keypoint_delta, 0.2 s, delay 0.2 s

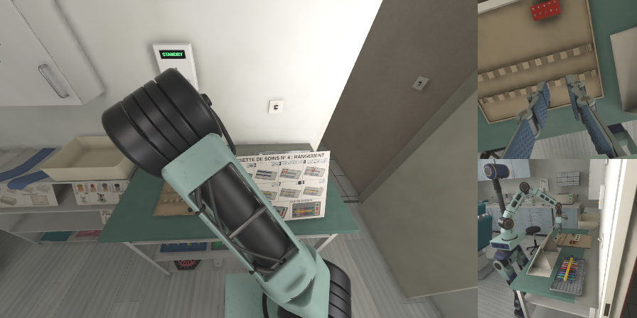R -178 558 443, 0 100 0, 100 0 4, 28. Base. Camera 681, 0 69 73, 100 0 0

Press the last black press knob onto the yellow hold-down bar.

R458531432505500498496500497 B500500500
